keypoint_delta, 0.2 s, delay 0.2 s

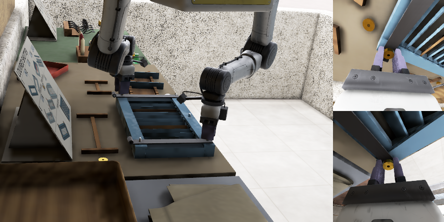R 181 545 1258, 1 100 0, 24 0 97, 24. L -122 544 1609, 0 100 0, 52 0 -86, 24. Base. Camera 1412, 3 36 93, 100 -9 0

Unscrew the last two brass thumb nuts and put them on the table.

R500498502528501512468501483 L501498501511500531489499468
